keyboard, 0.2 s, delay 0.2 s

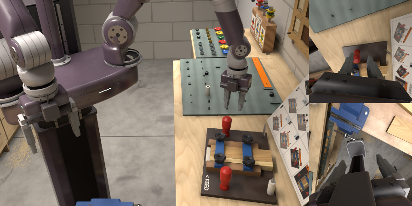R -257 468 591, 0 100 0, -84 0 -55, 94. L 256 638 960, 1 100 -1, 87 -1 -49, 40. Base. Camera 1630, -2 54 84, 100 4 0

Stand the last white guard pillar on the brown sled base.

L> a9 f6 w47
